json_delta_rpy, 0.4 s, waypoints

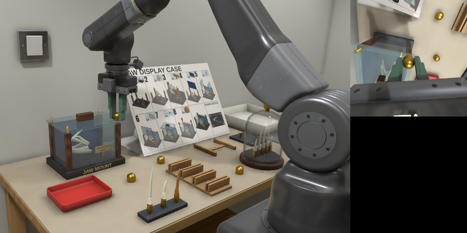R 666 15 153, 0 0 -100, -96 -29 0, 24. Base. Camera -178 545 436, 72 -64 -27, -66 -75 4

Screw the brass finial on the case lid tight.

{"arm": {"position": {"x": 0.4, "y": -0.5, "z": 0.2}, "rotation": {"roll": 0.0, "pitch": 0.0, "yaw": -48.6}, "grip": 0.13}}
